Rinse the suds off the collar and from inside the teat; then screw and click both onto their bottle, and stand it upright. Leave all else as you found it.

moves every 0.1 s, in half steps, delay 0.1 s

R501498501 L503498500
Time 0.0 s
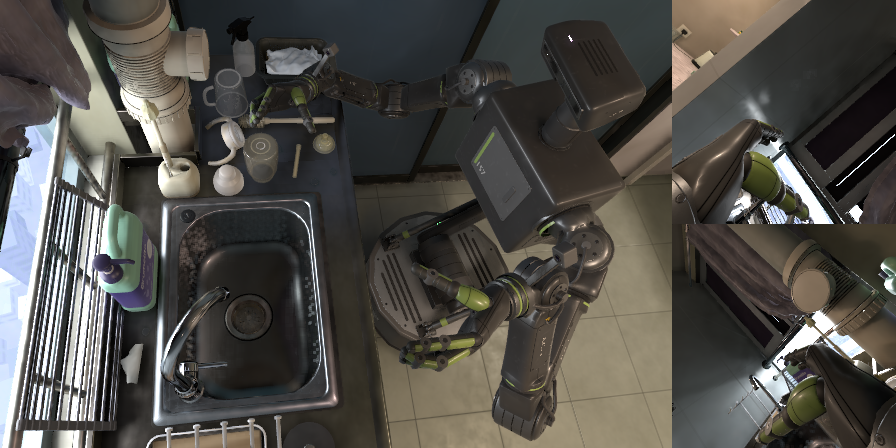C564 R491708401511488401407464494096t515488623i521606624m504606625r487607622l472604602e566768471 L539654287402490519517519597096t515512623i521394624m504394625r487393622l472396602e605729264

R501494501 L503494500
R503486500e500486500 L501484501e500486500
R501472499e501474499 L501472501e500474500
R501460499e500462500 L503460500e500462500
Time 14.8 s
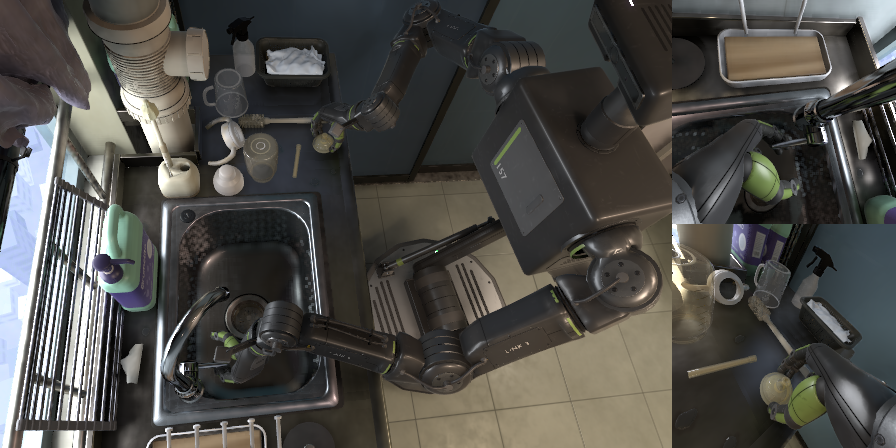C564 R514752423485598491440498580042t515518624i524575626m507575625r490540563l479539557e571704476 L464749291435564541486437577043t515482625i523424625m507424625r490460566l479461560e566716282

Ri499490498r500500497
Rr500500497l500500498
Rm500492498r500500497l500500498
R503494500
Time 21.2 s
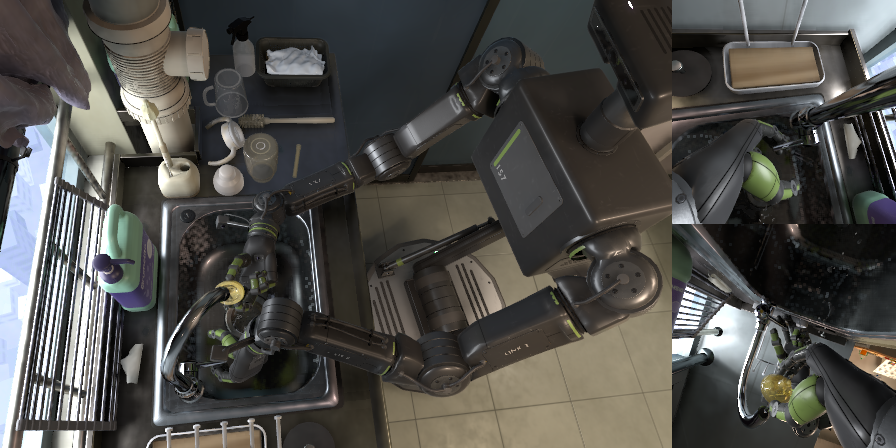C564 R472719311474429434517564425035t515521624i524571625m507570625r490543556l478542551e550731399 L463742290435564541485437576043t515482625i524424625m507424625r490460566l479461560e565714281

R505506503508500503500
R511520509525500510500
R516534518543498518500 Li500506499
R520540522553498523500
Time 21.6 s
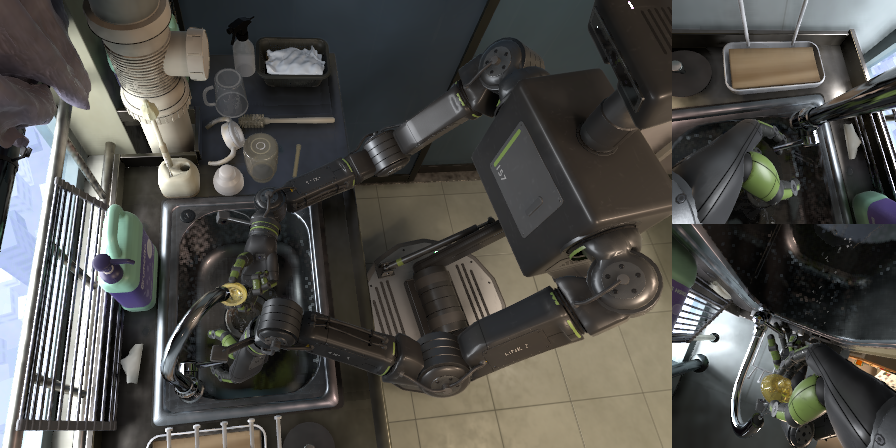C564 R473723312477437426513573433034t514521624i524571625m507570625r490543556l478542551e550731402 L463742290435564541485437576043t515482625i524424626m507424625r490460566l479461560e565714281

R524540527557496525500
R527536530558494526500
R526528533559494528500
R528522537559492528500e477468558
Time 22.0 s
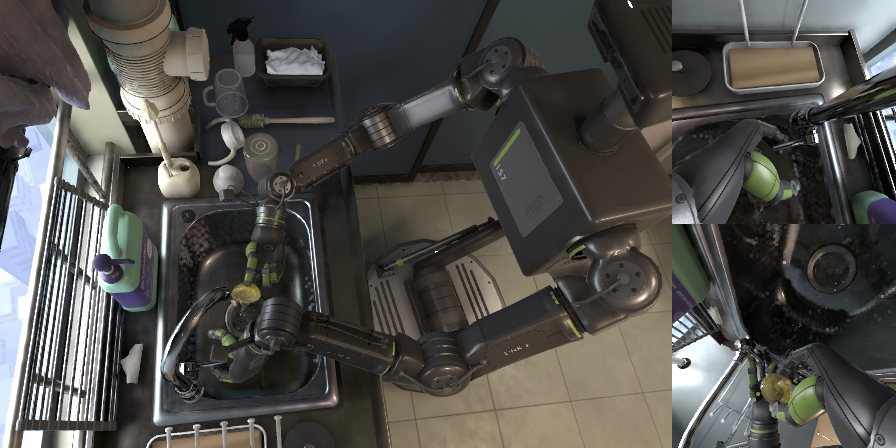C564 R478734317489470405497595470034t514521624i524571625m507570625r490543556l478542551e546729417 L463742290435564541485437576044t515482625i524424626m507424625r490460566l479461560e565714281

R530518543559490525500
R530512548559488525500 Li500506499
R531506553558488526500 L504496499
R533500559559486525500 L515500490
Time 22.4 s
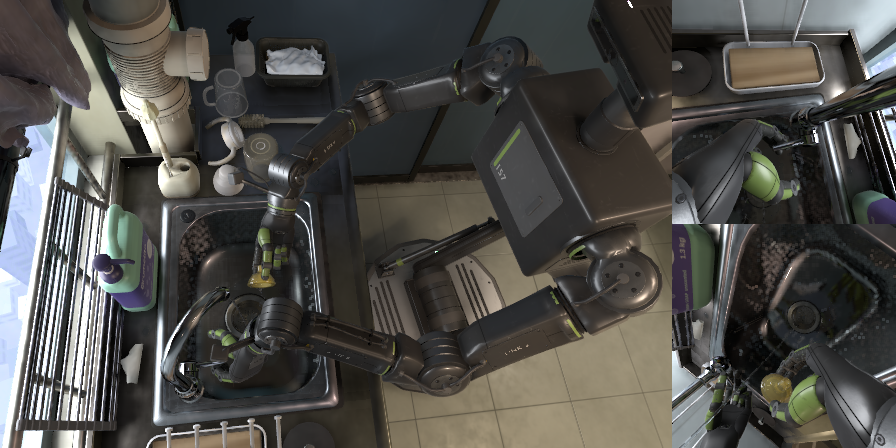C564 R484739329497517401475595517034t514521624i524571625m507570625r490543556l478542551e540719432 L463742290435564541485437576044t515482625i524424625m507424625r490460566l479461560e565714281

R536496567559484525500 L524496479i500506499
R537490574559484525500 L529488472
R539488580560484522500 L524476473503500500500i500502499
R539484583557484519500 L513468478508500500500i500499500
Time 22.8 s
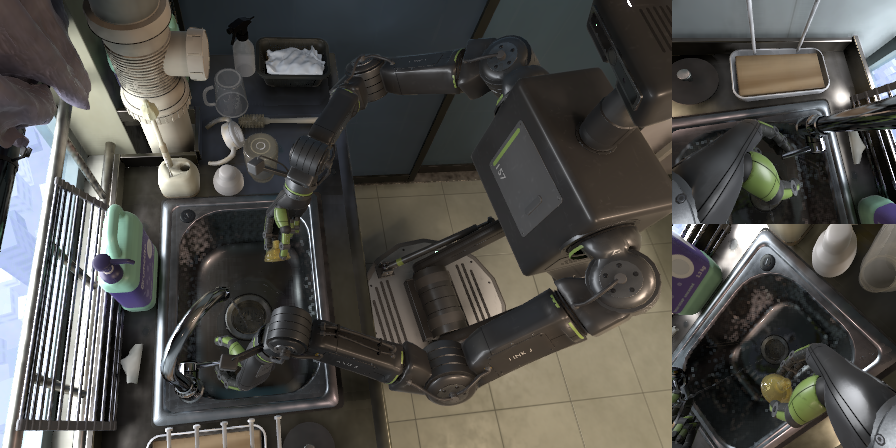C564 R490740343499552415458577548034t514521624i524571625m507570625r490543556l478542551e537712438 L467741286435564541486437576041t515482625i524429625m507424625r490460566l479461560e568716277

R537486587553486517500 L502464482514500501500i500495501
R537490590549488516500 L497462487515500502500i500495501
R536492591545490511500 L492466497513500502500
R534494590541492509500 L482476510508500500500
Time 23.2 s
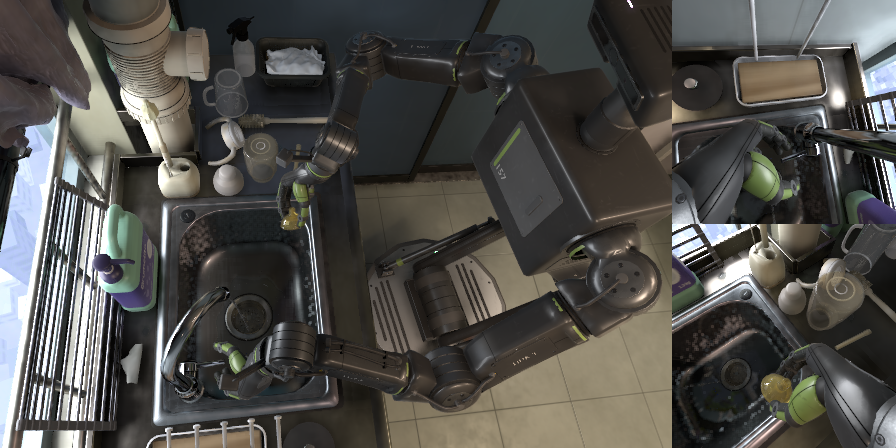C564 R497738364496580440445548568034t514521624i524571625m507570625r490543556l478542551e536703446 L467733283434559547487429570043t515482625i524425625m507424625r490460566l479461560e568714274

R536498591538496509500 L476486521506500500500
R533502594535498509500 L476498527
R531504592532498506500 L483502523
R530506591531500505500 L492500512
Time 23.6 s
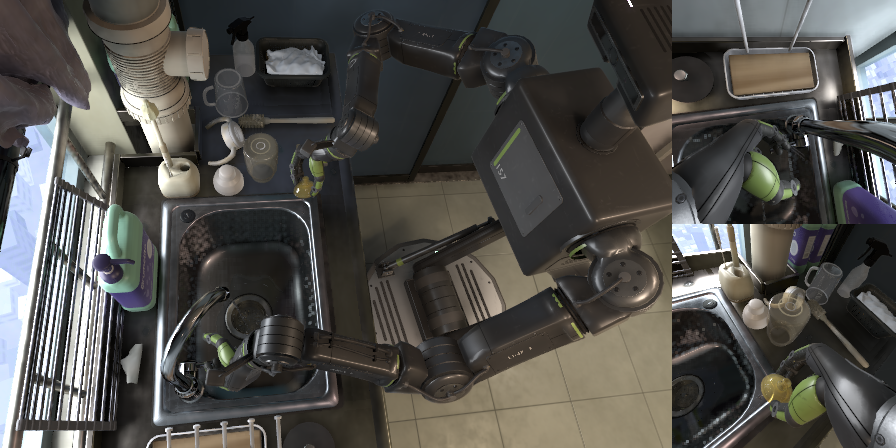C564 R504739387490593466440522577034t514521624i524571625m507570625r490543556l478542551e541696459 L462732288434557549487427567043t515482625i524424625m507424625r490460566l479461560e564710279

R530506591528502504500
R529508592525504504500
R527512588522504504500
R525516582520504504500
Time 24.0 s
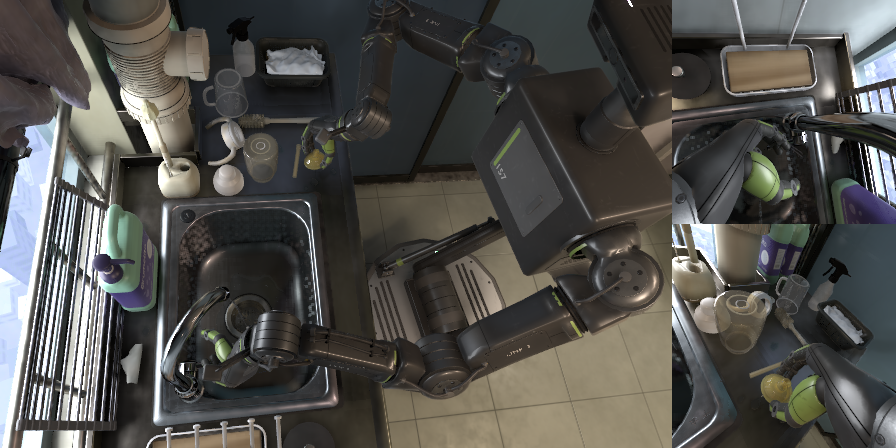C564 R509741406487597482442507581034t514521624i524571625m507570625r490543556l478542551e547692467 L462731289434557549487427567043t515482625i524424625m507424625r490460566l479461560e563710279

R519522563515502502500
R512530538510502502500
R506536513t501509498i499495499m499495499
R503532503t499500500i500499500m500499500
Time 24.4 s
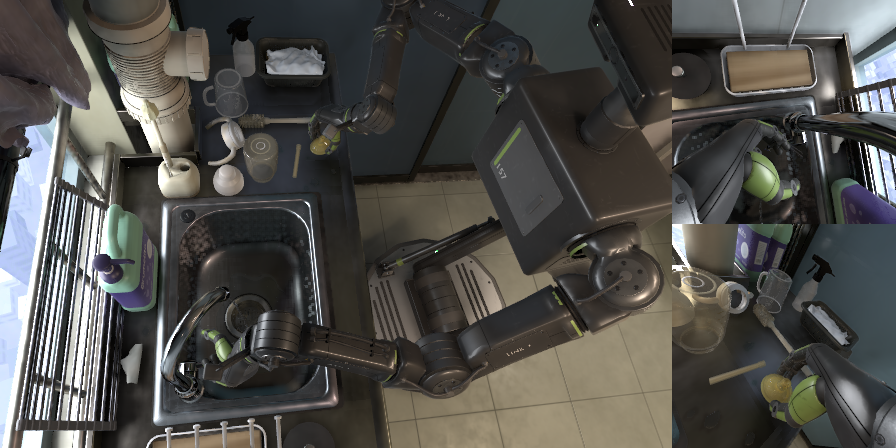C564 R512747418484598492443498582035t514521624i524571625m507570625r490543556l478542551e555689474 L462731289434557549487427567043t515482625i524424625m507424625r490460566l479461560e563710279

R501522499t500498500i500502500m500502500
Rt500497500i500505500m500504500
Rt501491500i500511500m500512500r500499502l500499501
Rt501482499i500518499m500521499r500497503l501497503
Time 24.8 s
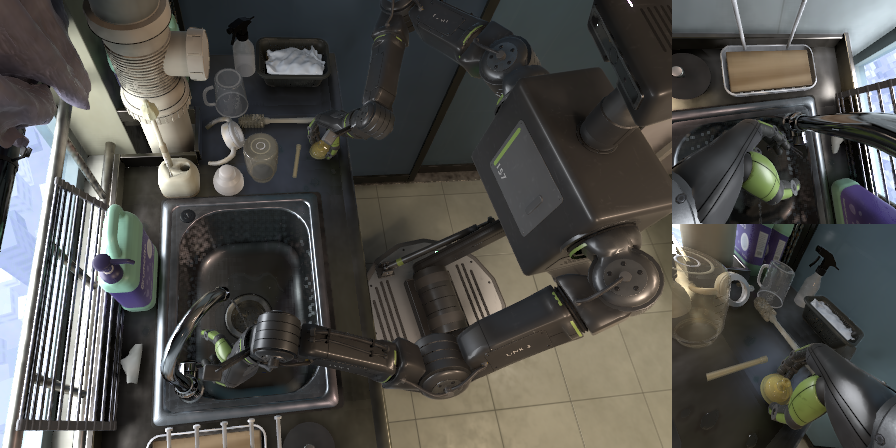C564 R512752418484598492443498582042t514517624i524575626m507574625r490543556l478542551e555691473 L462731289434557549487427567043t515482625i524424625m507424625r490460566l479461560e563710279

Rt501486500i500514500m500515500r500498506l500499504
Rt500493500i500507500l500499503
Rr500500503l501499506
R502498496t500501500m500499500r500500502
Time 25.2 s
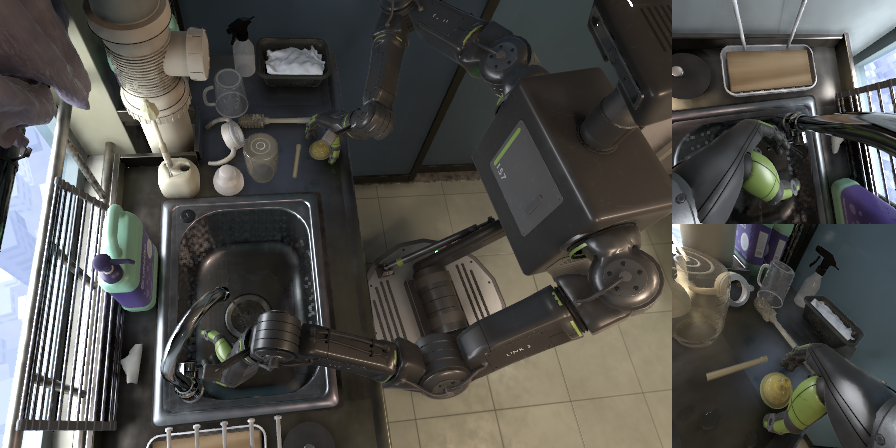C564 R512752418484598492443498582073t515503624i524590625m507591625r490540562l478540555e555691473 L462732289434557549487427567043t515482625i524424625m507424625r490460566l479461560e563710279

Rr500500502
R502498496r500500502
Rm499499500r500500502
Rr500500502
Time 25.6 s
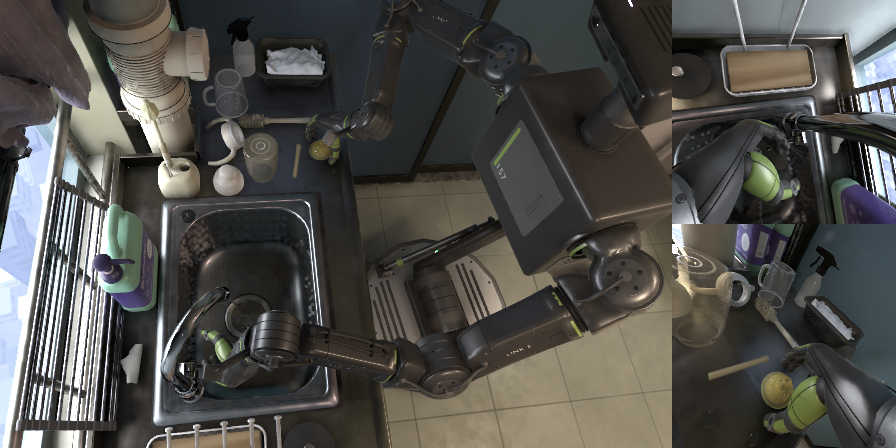C564 R511752417484598492443498582071t515504624i524590626m507590625r490540564l479539559e555691473 L462731289434557549487427567043t515482625i524424625m507424625r490460566l479461560e563710279

R503494500
R503480500m500499500
R500464500501498499500
R486456499506488495500
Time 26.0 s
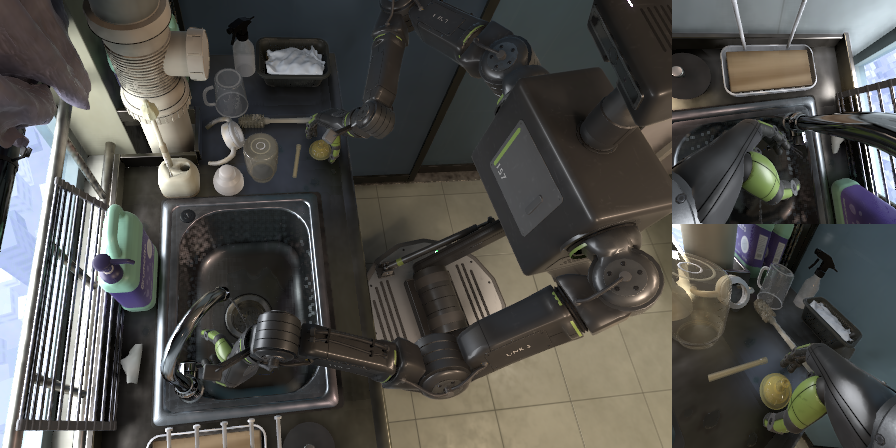C564 R512748418485599492443498582071t515504624i524590626m506589625r490540566l479539559e555690473 L462731289434557549487427567043t515482625i524424625m507424625r490460566l479461560e563710279

R466456498509478492500
R448466498512470489500
R435474499516462485500t500506500i500495500m500494500
R422472503519452483500t500512500i500489500m500489500
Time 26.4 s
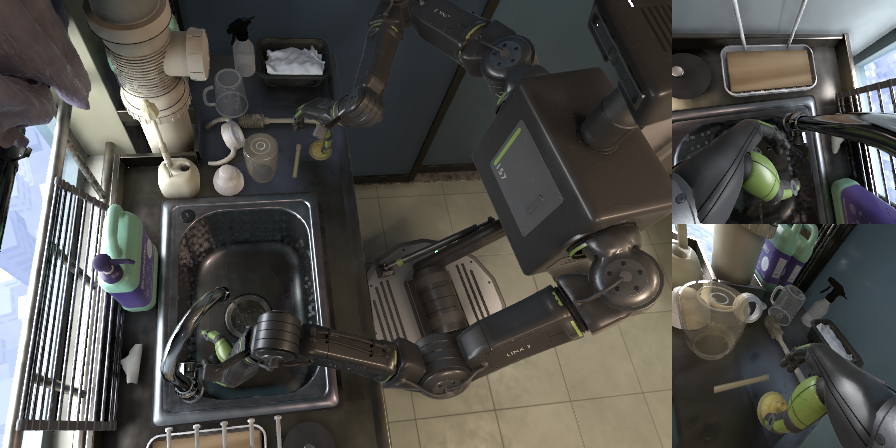C564 R503741418493600497429497571070t515504624i524590626m506589625r490540566l479539559e553687473 L462732289434557549487427567043t515482625i524424625m507424625r490460566l479461560e563710279

R410464505522444483500t500502500i500499500m500499500
R407450510524442484500t500508500i500497500m500497500r500500499l500500499
R407440513524442484500t500503500i500496500m500497500r500500501l500500501
R405446502524440482500i500496500
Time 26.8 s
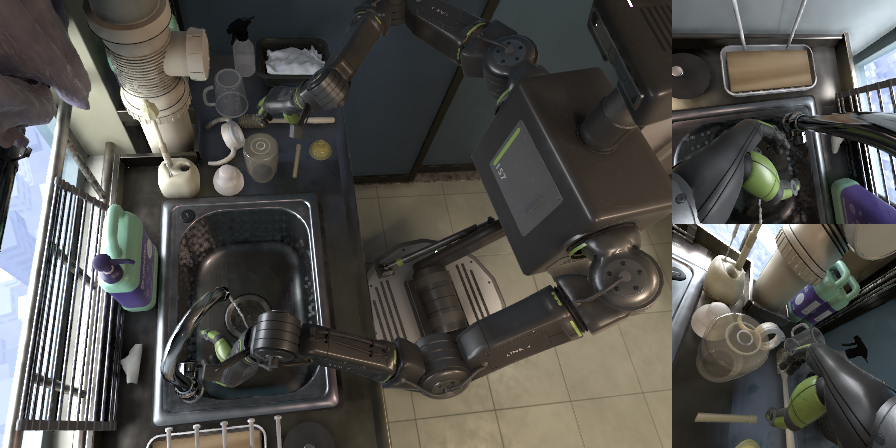C564 R482731420506599516405500533053t515514624i524582626m506582625r490540565l479539559e547682469 L462731289434557549487427567043t515482625i524424625m507424625r490460566l479461560e563710279

R403462487525438477500t500499500i500499500m500499500r500500501l500500501
R404486470524438473500t500507499i500497499m500497499r500500499l500500499
R410506459523444472500t500499500i500499500m500499500r500500499l500500499
R429518459520454477500t500506499i500496499m500496499r500500499
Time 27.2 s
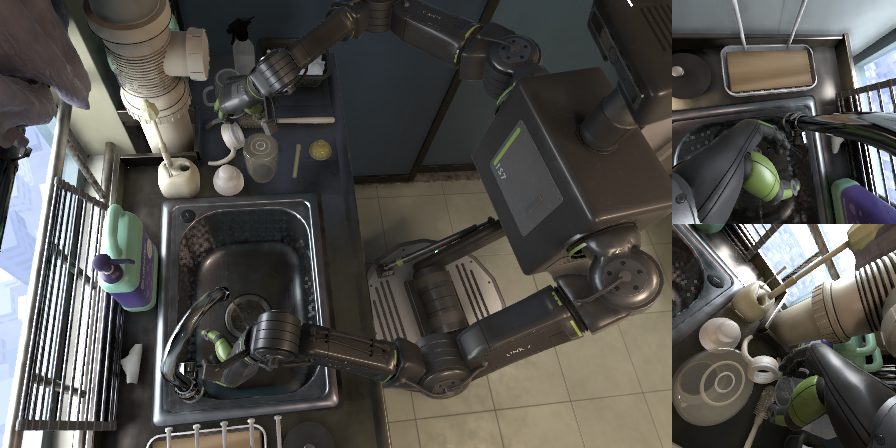C564 R464727417513593535401515495047t515517624i524579625m506579625r490540566l479539560e538681460 L462732289434557549487427567043t515482625i524424625m507424625r490460566l479461560e563710279

R448520466515464484500t500498500i500499500m500500501r500500501
R470524478509476489500m500501500
R485522489506488495500
R496514496
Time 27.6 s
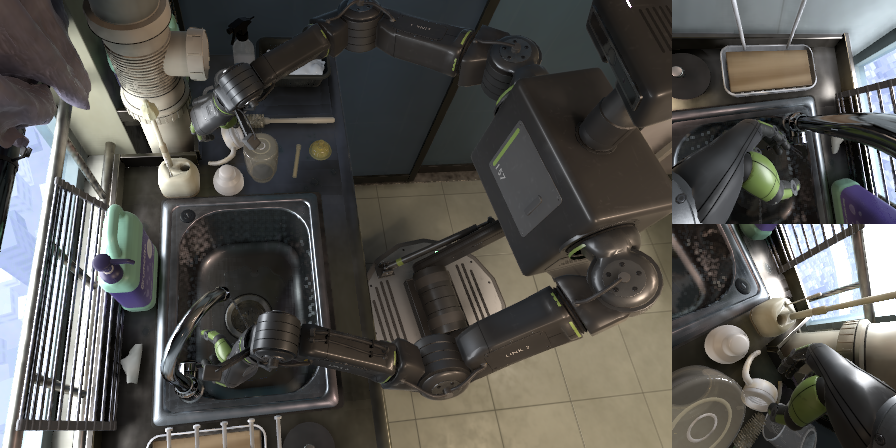C564 R454731411515587547407529476047t515516624i524578625m506578625r490540566l479539559e528681446 L462732288434557549487427567043t515482625i524424625m507424625r490460566l479461560e563710279

hold
hold
R504498499500500500500
R504500499
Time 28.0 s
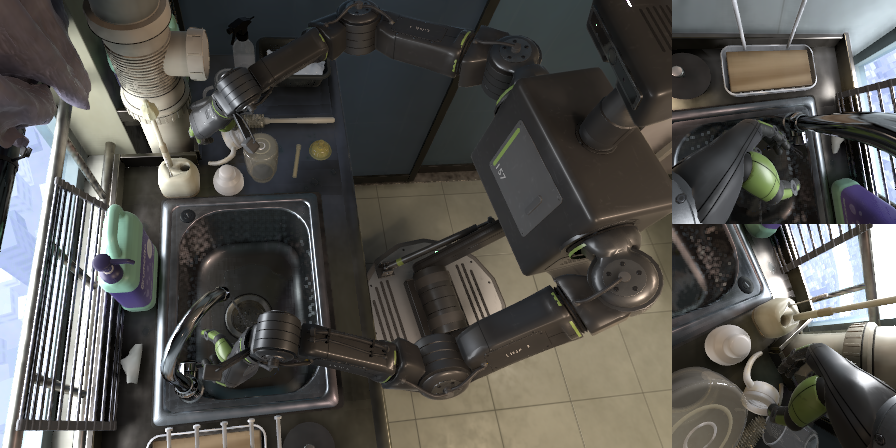C564 R453732411515587548408529475047t515516624i524578625m506579625r490540567l479539559e528682445 L462732289434557549487427567043t515482625i524424625m507424625r490460566l479461560e563710279

R505508506502502496500
R508518512503504492500
R508524512505504490500
R506522510503502492500
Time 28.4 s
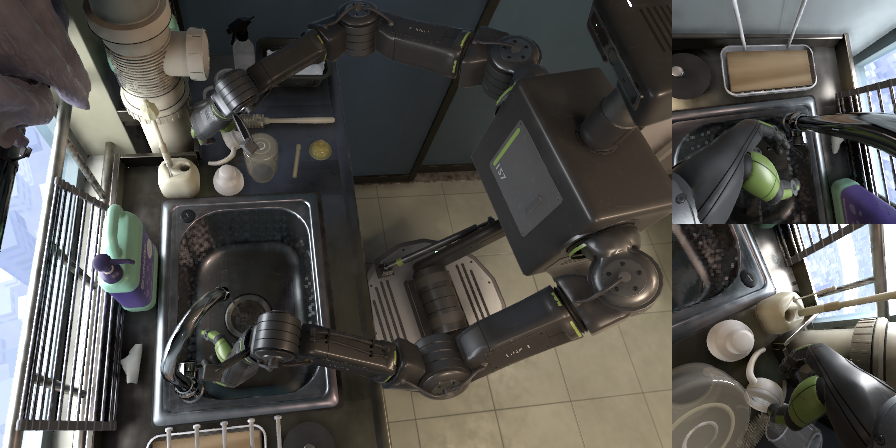C564 R455736413520585549409534478047t515516624i524578625m506579625r490540567l479539559e527683443 L462732289434557549487427567043t515482625i524424625m507424625r490460566l479461560e563710279

R506518510503502495500
R508516512503504495500
R505510506
hold
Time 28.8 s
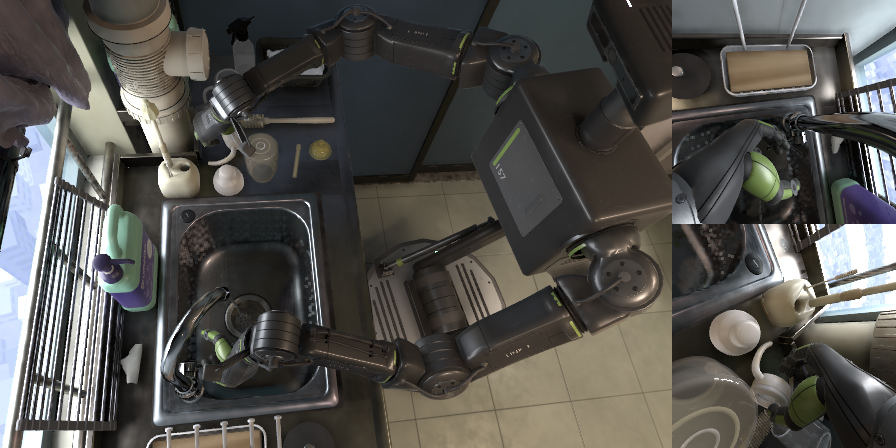C564 R455740416525583550410539480047t515516624i524578625m506579625r490540567l479539559e527684442 L462731289434557549487427567043t515482625i524424625m507424625r490460566l479461560e563710279

R503496497
Rt500505500i500496500m500495500
hold
Ri500496500m500495500
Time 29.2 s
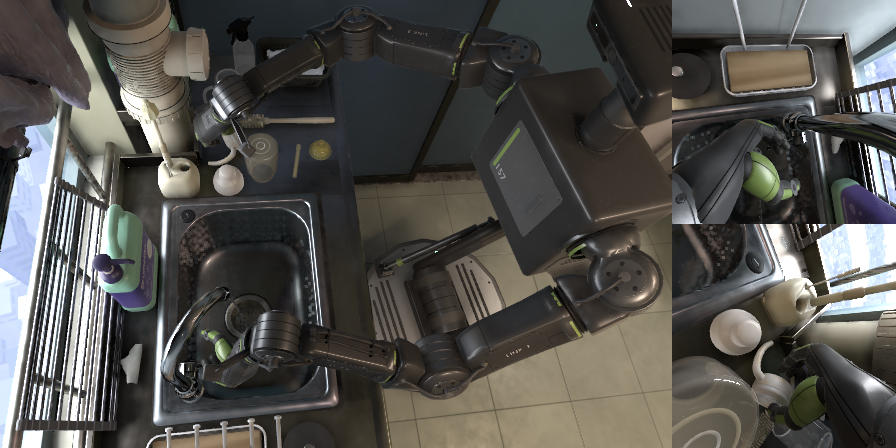C564 R456740415524583550410538480041t515519624i524575625m506575625r490540567l479539559e527684443 L462731289434557549487427567043t515482625i524424625m507424625r490460566l479461560e563710279

Rt500504500i500496500m500495500
Ri500496500m500495500
Rt500503500i500496500m500495500
Rt500503500i500496500m500495500
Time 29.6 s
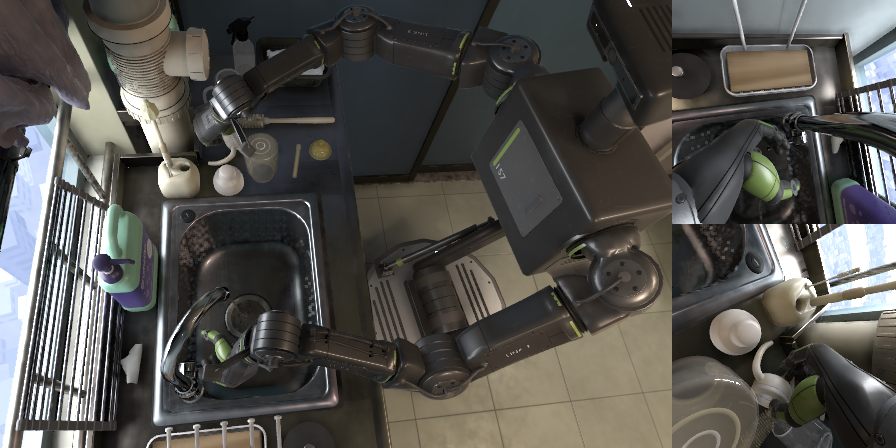C564 R455740415524583550410538480032t515522624i524570625m506569625r490540567l479539559e527684443 L462732289434557549487427567043t515482625i524424625m507424625r490460566l479461560e563710279

Rt500503500i500496500m500495500
Rt500504500i500496500m500495500
Rt500504500i500496500m500495500
Rt500504500i500496500m500495500
